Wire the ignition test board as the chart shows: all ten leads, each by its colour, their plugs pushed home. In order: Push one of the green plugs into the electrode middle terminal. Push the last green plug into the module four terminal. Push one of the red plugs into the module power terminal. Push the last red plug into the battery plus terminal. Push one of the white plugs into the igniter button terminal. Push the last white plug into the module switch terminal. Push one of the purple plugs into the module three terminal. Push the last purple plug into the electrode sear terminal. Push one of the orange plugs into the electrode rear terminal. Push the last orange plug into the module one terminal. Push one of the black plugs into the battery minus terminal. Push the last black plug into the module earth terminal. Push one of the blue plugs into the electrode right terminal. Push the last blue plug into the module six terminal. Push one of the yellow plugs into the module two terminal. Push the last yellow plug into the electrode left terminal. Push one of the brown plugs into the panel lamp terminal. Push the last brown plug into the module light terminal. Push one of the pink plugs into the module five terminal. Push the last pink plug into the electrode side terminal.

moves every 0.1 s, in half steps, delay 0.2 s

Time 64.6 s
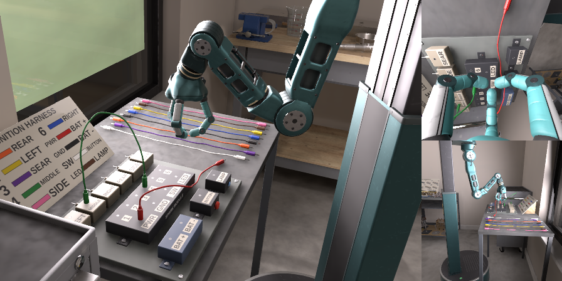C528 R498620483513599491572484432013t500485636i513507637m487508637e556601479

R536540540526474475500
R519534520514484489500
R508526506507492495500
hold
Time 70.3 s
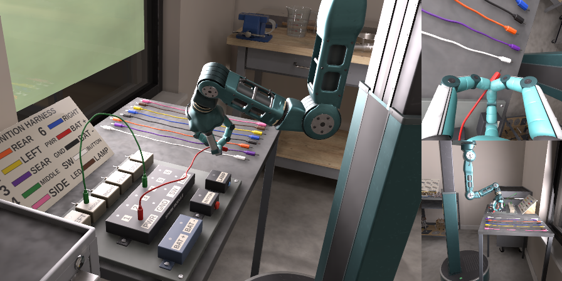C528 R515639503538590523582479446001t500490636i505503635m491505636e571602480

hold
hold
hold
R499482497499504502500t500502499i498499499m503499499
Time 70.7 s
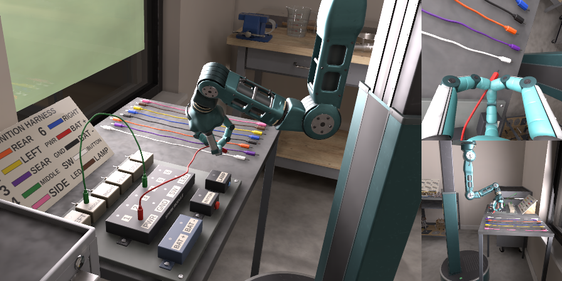C528 R515639503538590523582479446001t500490637i505503636m491505636e571602480

R496462489497506505500t500505497i494497496m507496496
R490444462497504512500t500508494i490494492m510494492
R482436431494502517500t500509494m511493491
R476436406492502525500t500510493i489494491m512493490
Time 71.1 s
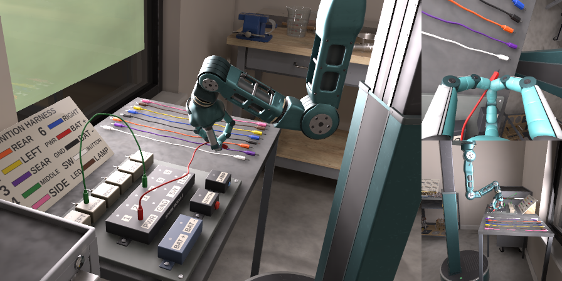C528 R514632500534592520581482444001t500490637i505503635m491505637e570602480

R471442395489504532500t500511492i488493490m514492488
R470450388489502537500t500512491i486492488m515491487
R471458384487500540500m516491486
R471462381485500540500
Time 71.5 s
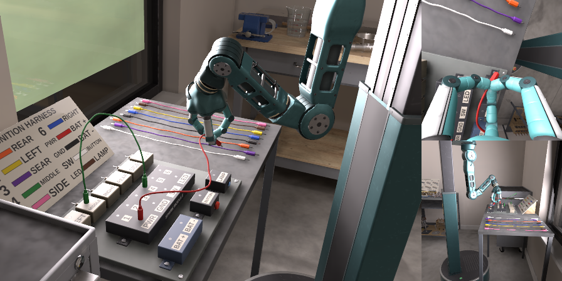C528 R508619476510599513583499444001t500490637i504503636m491505637e565602478

R470466383484502537500t500513490i486492487
R468472382482506533500
R466476382481510531500
R465482379482514529500
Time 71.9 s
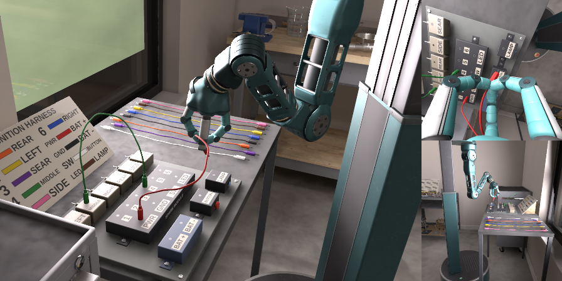C528 R502613454487599504580513442000t500490637i504503636m491505637e562601474

R468490378481518526500t500510493i489494491m512493490
R468504378482522523500t500509493i490494492
R469518385483522521500t500510493i489494491
R473544405487518518500t500511492i488493490m514492488
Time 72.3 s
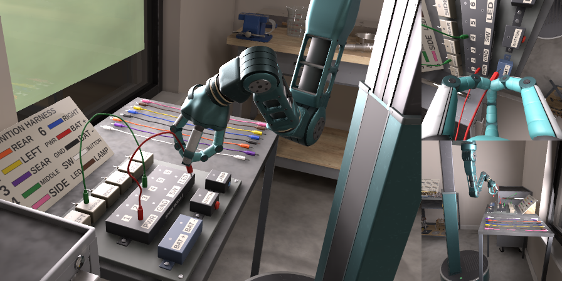C528 R495611428468595494569519431001t500490637i504503636m491505637e557599462

R481566429490512517500t500512491i486492488m515491487
R489574459t500513490i486492487m516491486
R496566485496500505500
R498548499497500501500
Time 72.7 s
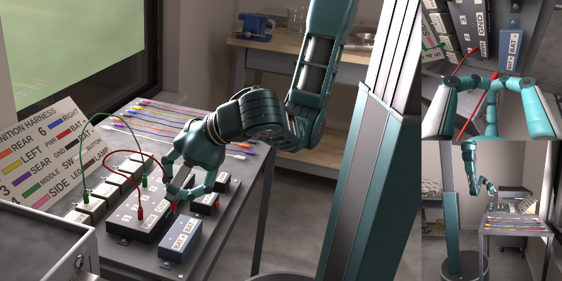C528 R490622412457590492560522423000t500490637i504503636m491505637e557598457

R499530502t500511492i487493490m514492488
Rt500509493i490494492m512493490
R502506501
hold
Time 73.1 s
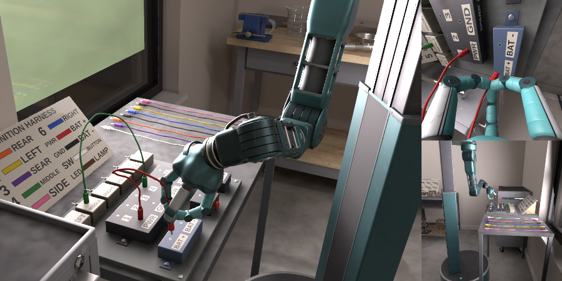C528 R490629412457590491560521423000t500490637i504503636m491505637e558598459

hold
R499498502
hold
hold
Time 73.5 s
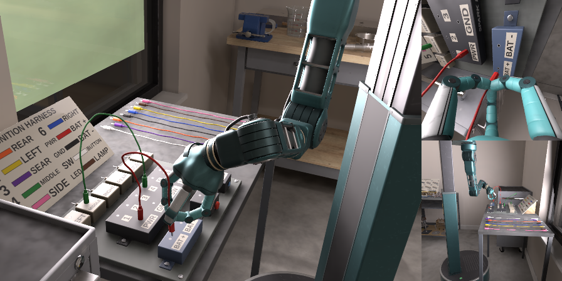C528 R490629412457590491560521423000t500490637i504503636m491505637e558598459

R500502500498500504500
R500504500497500510500
R501504503497500510500
R502506501
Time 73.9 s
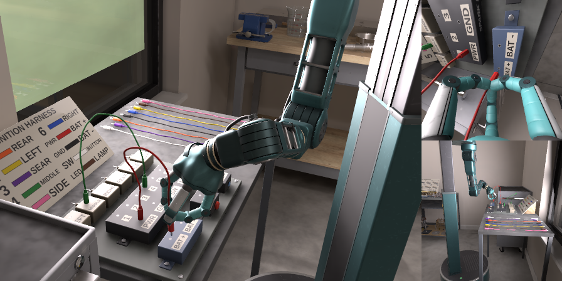C528 R490630412453588490559522423000t500490637i504503636m491505637e559599460

R498508499
R497510496
R496508498
R500508500
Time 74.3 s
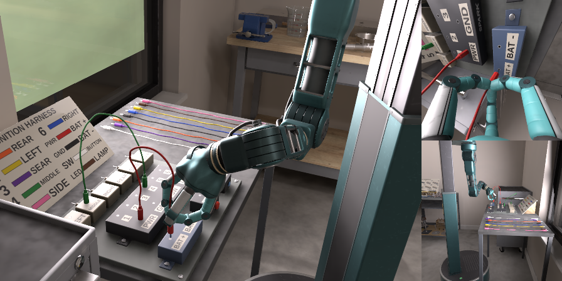C528 R490631412452587489559523422000t500490637i504503636m491505637e559599461

R502510501
R502512501
R502510501t500510493i489494491
Rt500511492i488493490m514492488
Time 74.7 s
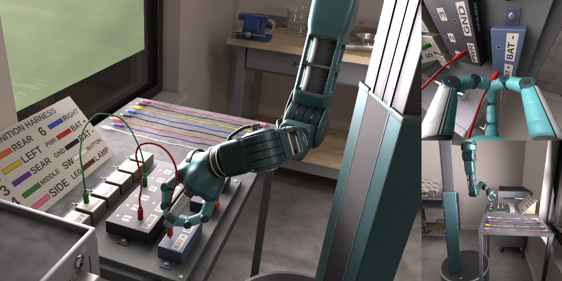C528 R490633412452587489559523422001t500490637i504503636m491505637e559599461

R500504500t500512491i486492488m515491487
Rt500513490i485492487m516491486
hold
hold
R500510500
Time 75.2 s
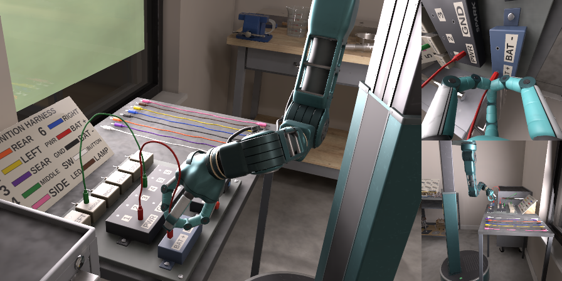C528 R490633412452587489559523422000t500490637i504503636m491505637e559599461

R500518500
R500524500
R501530503
R499528502
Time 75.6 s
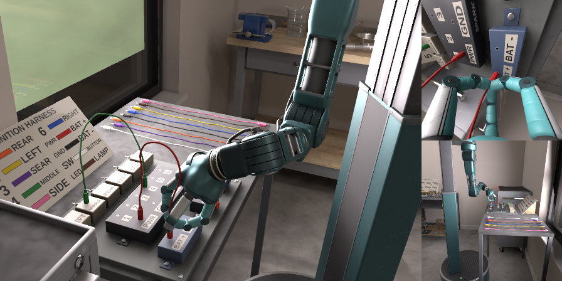C528 R490635412452587489559523422001t500490637i504503636m491505637e560599462

R500530500
R500530500
hold
hold
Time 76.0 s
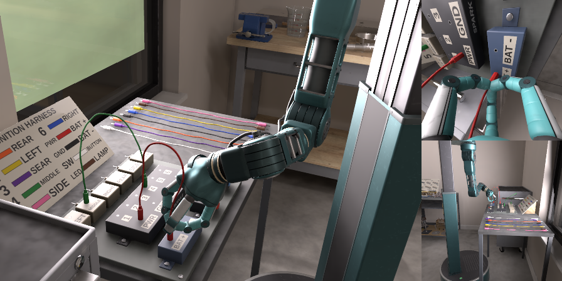C528 R490635412450586488558523422001t500490636i504503635m491505637e560599462

R499514502501500498500t500512492i487493490m515491488
R502498501500500500500t500506495i495497495m509495493
R510482503t500498499i505503500m500500498
R522464509t500495500i509505502m496502500
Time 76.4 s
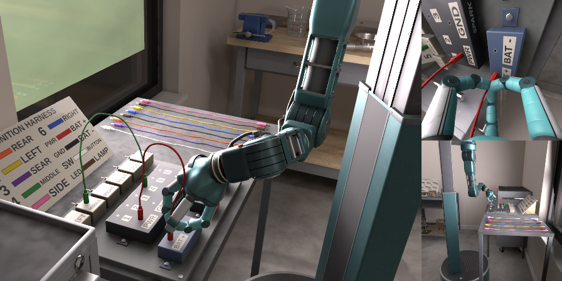C528 R490635412450586488558523422001t500490637i504502635m491505637e560599463

R541438526504502497500i508505502m495503500
R549424550508506493500
R532432582512506488500m498501500
R510450609517504484500
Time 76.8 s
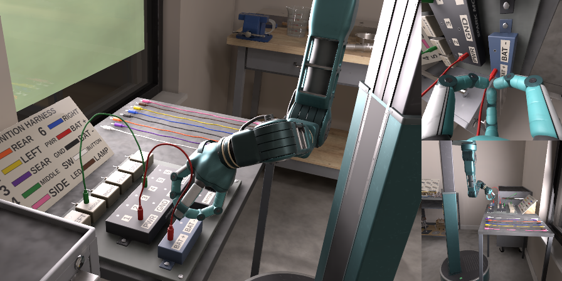C528 R497624418452587491557524422013t500485637i512507637m487507636e562600465

R495470626521504479500
R490482631520504476500
R494492632519508474500
R500498633520510472500
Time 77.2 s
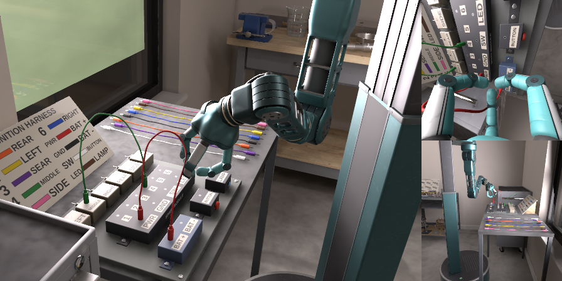C528 R498617442464593504559525423014t500485637i513508637m487508636e563601471

R506504631517512468500
R512510632514512467500
R520514629510514465500
R528516627507516463500
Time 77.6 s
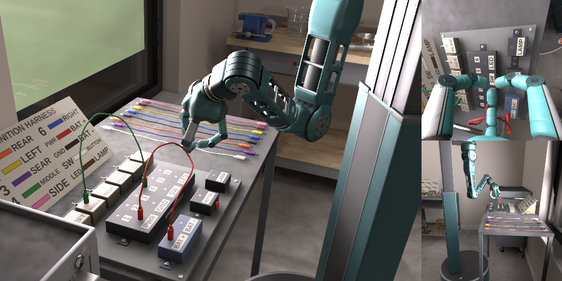C528 R499617470486598516558521421014t500485637i513508637m487508636e564601476

R538520620502516463500
R545524615498516463500
R552530605493518463500
R555534598489518463500
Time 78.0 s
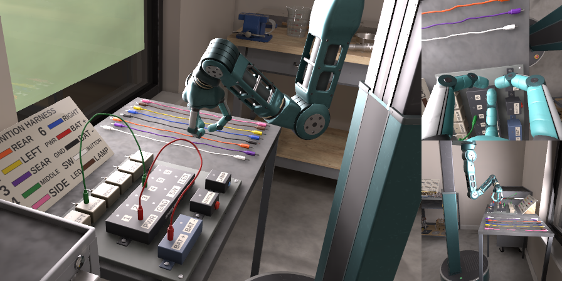C528 R507621495514597517553507416014t500485637i513508637m487508636e563601479

R557542585484518464500
R553546570482520464500
R539546548483518472500
R524544529486516478500
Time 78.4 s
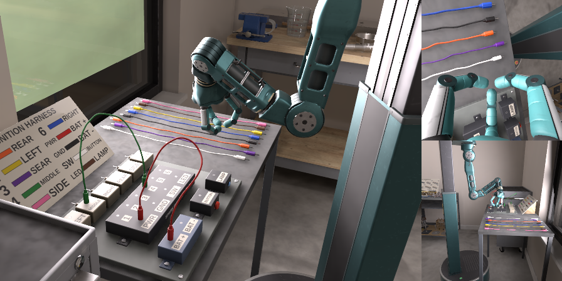C528 R519629512540591503540485410014t500485637i513508637m487508636e562601482

R509534513491512487500
R503520504497506492500
R500508500499502497500
hold
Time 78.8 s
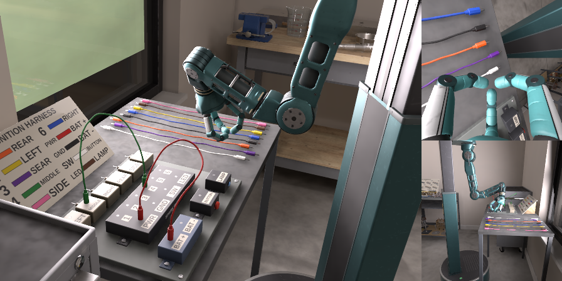C528 R523636516551586492530474408014t500485637i513508637m487508636e559601484

hold
hold
R505512498500508500500
R513526495500516500500
R520542494502522501500
